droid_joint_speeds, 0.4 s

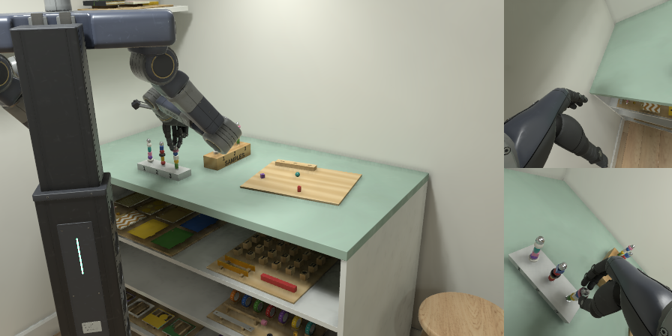R joints 63 39 -91 107 6 -88 65, 475 -245 123, 0 0 -100, 87 -50 0, 17, tips 15 31 125, 23 62 125, 6 64 126, -10 40 61, -22 39 55. L joints -44 40 52 112 -24 -98 -24, 495 182 246, 0 0 -100, -100 0 0, 96, tips 15 12 123, 21 -106 124, 4 -106 125, -13 -107 122, -28 -104 102. Torso joints 662. Base. Camera -1255 -245 683, 92 -15 -36, -17 -98 -2

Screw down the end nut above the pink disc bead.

[0.12, 0.03, -0.08, 0.04, 0.06, 0.14, -0.15, 0.79, 0.002, -0.004, 0.000, 0.000, 0.005, 0.000, 0.000, 0.000, 0.000, 0.000, -0.001, 0.003, -0.001, -0.001, 0.005, 0.00, 0.00, 0.00, 0.00, 0.00, 0.00, 0.00, 0.00, 0.000, 0.000, 0.000, 0.000, 0.000, 0.000, 0.000, 0.000, 0.000, 0.000, 0.000, 0.000, 0.000, 0.000, 0.000, 0.000, 0.000, 0.000, 0.000]
